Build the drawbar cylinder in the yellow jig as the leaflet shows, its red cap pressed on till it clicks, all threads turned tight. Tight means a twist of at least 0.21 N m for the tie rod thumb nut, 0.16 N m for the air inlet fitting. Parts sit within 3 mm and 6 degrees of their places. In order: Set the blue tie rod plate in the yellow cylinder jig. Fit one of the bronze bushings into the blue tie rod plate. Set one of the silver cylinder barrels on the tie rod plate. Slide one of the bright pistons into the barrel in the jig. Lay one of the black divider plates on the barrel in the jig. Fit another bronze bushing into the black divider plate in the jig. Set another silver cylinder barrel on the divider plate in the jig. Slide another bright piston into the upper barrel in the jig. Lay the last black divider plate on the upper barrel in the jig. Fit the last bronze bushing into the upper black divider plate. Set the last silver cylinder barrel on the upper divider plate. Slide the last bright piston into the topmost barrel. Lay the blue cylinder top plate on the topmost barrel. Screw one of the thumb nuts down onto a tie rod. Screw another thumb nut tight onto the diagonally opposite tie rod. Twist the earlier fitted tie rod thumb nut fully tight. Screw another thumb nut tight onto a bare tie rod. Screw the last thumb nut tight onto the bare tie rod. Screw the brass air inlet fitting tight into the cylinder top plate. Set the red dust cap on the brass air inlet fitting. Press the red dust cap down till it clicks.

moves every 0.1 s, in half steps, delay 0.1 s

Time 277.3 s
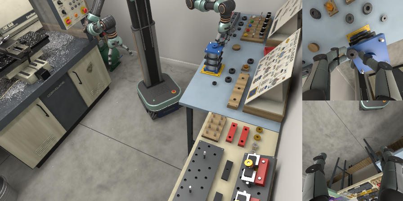C548 R421692521507599490591498541126t500425646i512574647m488574647e370665583 L587704545500600501435500424028t500523646i512478646m488478647e551659615

L501496502499386498500
L501498502500384500500
L501498502498386501500
L501498502500408500500
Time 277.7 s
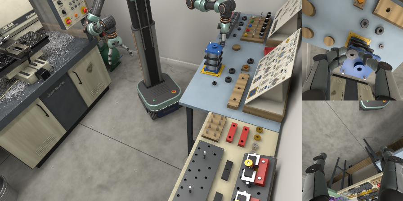C548 R421692521507599490591498541126t500425646i512574647m488574647e370665583 L587704545500600500512500401028t500523646i512478646m488478647e552659615

L500498504500458500500
L500498504500488500500
hold
hold
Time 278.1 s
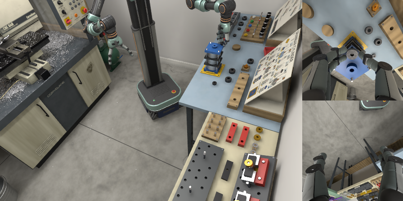C548 R421692521507599490591498541126t500425646i512574647m488574647e370665583 L587704545500600500523500403028t500523646i512478646m488478647e552659615

hold
hold
L501500502
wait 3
Lt500495500i500504500m500505500
L499498503
Lt500499499i500501500m500501499
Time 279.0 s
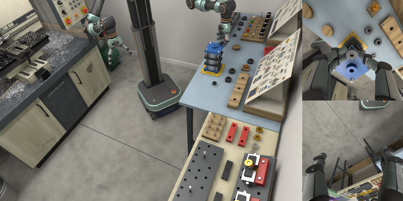C548 R421692521507599490591498541126t500425646i512574647m488574647e370665583 L588704545500600500523500403024t500521646i512480646m488480647e552659615

Lt500492497i500505499m500506498
Lt500485494i500510497m500512496
Lt500478491i500516494m500517494
L499496503500524500500t500478490i500516493m500518493
L499496503500570500500t500480491i500515494m500517494
